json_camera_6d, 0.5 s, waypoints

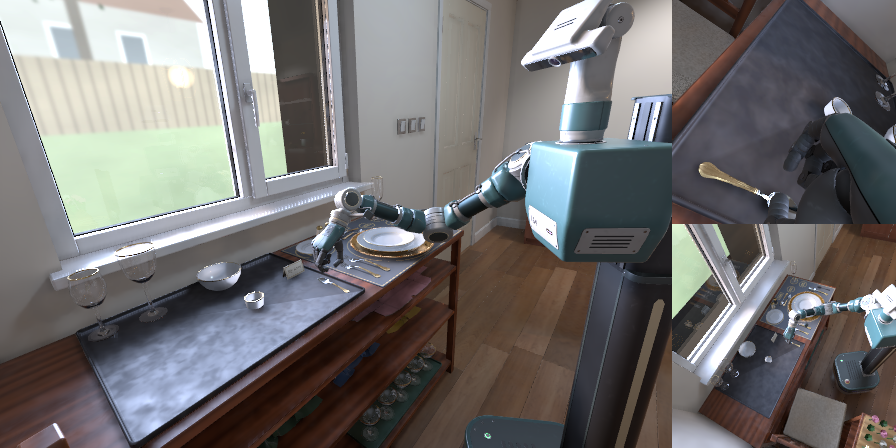R -16 140 958, 6 95 31, -72 25 -64, 11, tips 18 28 107, 18 66 108, 6 43 74, -10 40 66, -21 39 60. Base. Camera 1245, -7 -95 -31
{"arm": {"position": [-0.016, 0.140, 0.958], "rotation": [0.687, 0.183, -0.703, -0.724, 0.254, -0.642], "gripper": 0.011, "thumb": [0.018, 0.028, 0.107], "index": [0.018, 0.066, 0.108], "middle": [0.006, 0.043, 0.074], "ring": [-0.010, 0.040, 0.066], "little": [-0.021, 0.039, 0.060]}, "base": [0.000, 0.000, 0.000]}

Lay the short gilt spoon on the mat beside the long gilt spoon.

{"arm": {"position": [-0.012, 0.191, 0.973], "rotation": [0.693, 0.179, -0.698, -0.718, 0.256, -0.647], "gripper": 0.011, "thumb": [0.018, 0.028, 0.107], "index": [0.018, 0.066, 0.108], "middle": [0.006, 0.043, 0.075], "ring": [-0.010, 0.040, 0.066], "little": [-0.021, 0.039, 0.060]}, "base": [0.000, 0.000, 0.000]}
